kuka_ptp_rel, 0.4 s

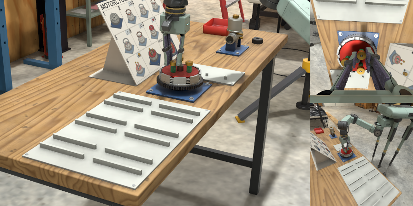R joints 21 112 -83 93 -67 95 -41, 678 249 105, -1 1 -100, 90 43 0, 23. Torso joints 618. Base. Camera -446 1326 626, 69 -61 -40, -66 -75 2

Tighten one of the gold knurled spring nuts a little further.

PTP_REL {A1 0.21, A2 0.75, A3 -0.51, A4 0.68, A5 0.64, A6 -0.65, A7 46.78}
GRIP(0.0)
